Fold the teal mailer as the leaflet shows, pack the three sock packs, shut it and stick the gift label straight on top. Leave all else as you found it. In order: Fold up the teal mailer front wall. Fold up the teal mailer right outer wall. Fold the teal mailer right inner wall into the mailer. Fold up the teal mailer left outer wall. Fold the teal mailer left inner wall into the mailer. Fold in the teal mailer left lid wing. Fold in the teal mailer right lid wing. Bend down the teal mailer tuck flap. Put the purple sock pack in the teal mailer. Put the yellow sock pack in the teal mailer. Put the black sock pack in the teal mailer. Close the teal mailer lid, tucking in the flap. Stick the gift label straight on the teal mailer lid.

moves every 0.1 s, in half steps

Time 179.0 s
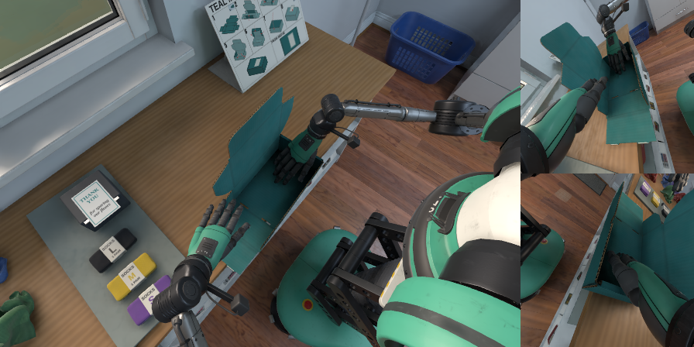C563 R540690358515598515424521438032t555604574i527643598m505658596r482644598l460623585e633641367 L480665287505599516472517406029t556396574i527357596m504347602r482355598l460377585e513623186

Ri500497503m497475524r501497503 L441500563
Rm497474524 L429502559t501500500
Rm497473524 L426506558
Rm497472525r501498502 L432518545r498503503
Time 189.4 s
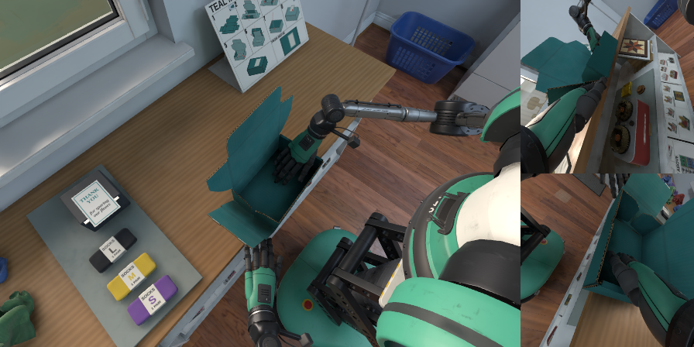C563 R540690358514598515424520438032t555604574i527643597m504657596r482647595l460623585e633641367 L501696274472588539479534408027t555396574i526359600m504349605r482355597l460377585e559631176

L507476537497522483500
L505484531496518480500
L494506499494508480500
L481528466492498479500m500495495
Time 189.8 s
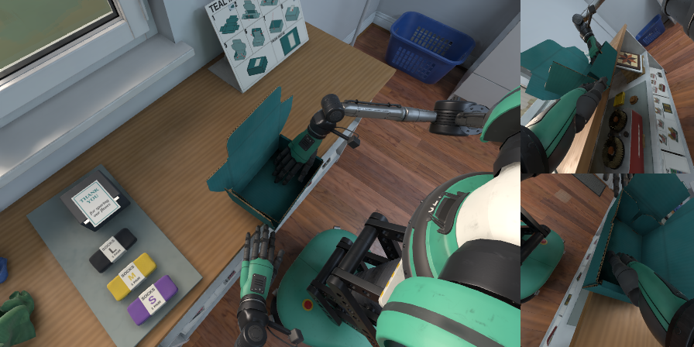C563 R540690358514598515424520438032t555604574i527643597m505658596r482647595l460623585e633641367 L502694277489592538473534410029t555396574i526359600m503346601r482355597l460377585e547631177

L472544458493494477500
L466548473493498477500m501498497
L449532509496502485500m501500500
L434514540496506494500m501502502
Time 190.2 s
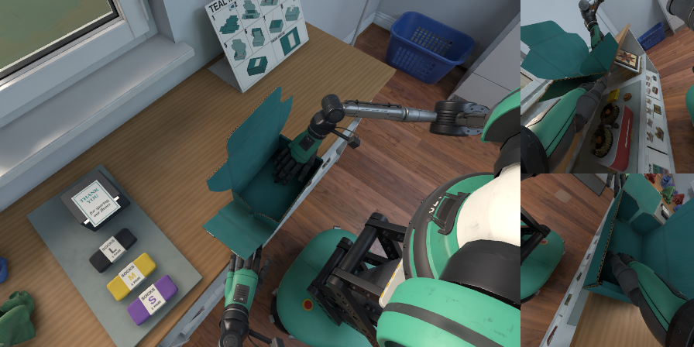C563 R540690358514598515424520438032t555604574i527643597m504657596r482647595l460623585e633641367 L494701274501593536479535409030t555396574i526359600m504344598r482355597l460377585e542634180

L451502538498506499500m501503503
L478500518
L496500503m500501501
hold
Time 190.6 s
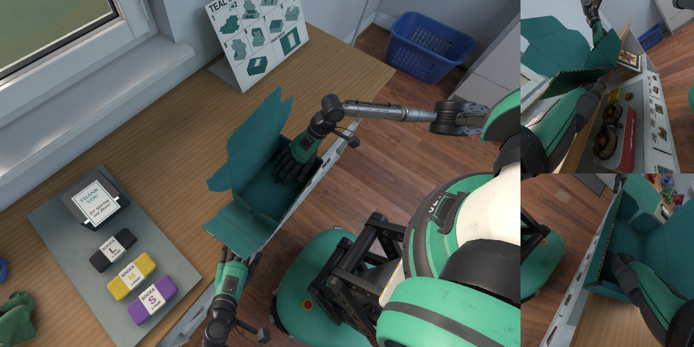C563 R540690358514598515424520438032t555604574i527643597m505658596r482647595l460623585e633641367 L490701277502594535476534409028t555396574i526359600m505347601r482355597l460377585e536637185

hold
hold
L505470522501506503500
L510440540500512504500
